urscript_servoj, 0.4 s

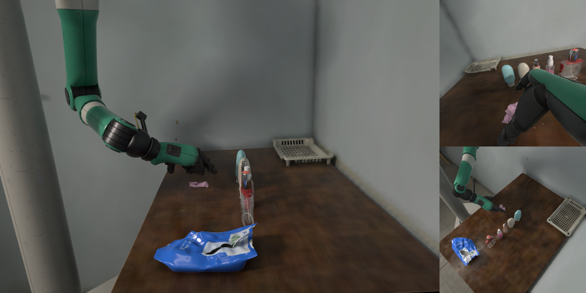R joints 100 -36 119 55 -82 -36, 269 -158 63, 57 37 -73, 55 -84 0, 84, tips 22 -13 152, 22 128 153, 9 54 93. Camera -293 -857 385, 68 69 -27, 70 -71 -5
servoj([1.7424, -0.6199, 2.0701, 0.9560, -1.4341, -0.6253])
rq_move(75)
set_thumb([0.022, -0.013, 0.152])
set_index([0.022, 0.128, 0.153])
set_middle([0.009, 0.054, 0.093])

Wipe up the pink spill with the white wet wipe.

servoj([1.6689, -0.6128, 2.0996, 0.9182, -1.4276, -0.6966])
rq_move(128)
set_thumb([0.022, 0.005, 0.153])
set_index([0.022, 0.112, 0.154])
